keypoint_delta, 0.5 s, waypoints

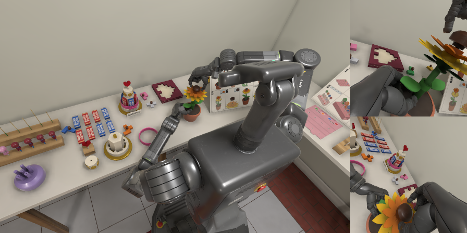R 168 642 749, 0 100 1, -90 -1 44, 29, tips 15 16 124, 15 77 125, 6 44 74, -10 40 66, -21 39 60. L 149 807 740, 80 43 43, 46 3 -89, 1, tips 19 -35 123, 18 -59 124, 7 -43 74, -10 -41 65, -21 -40 59. Base. Camera 886, 7 76 64, 100 -8 0

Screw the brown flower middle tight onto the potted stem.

R502504501488499494510500501t500506500i500493500m500500500l500500500 L502516500500506491495507500t496503501i497496501m500500499r500500500l500500500 B500500500
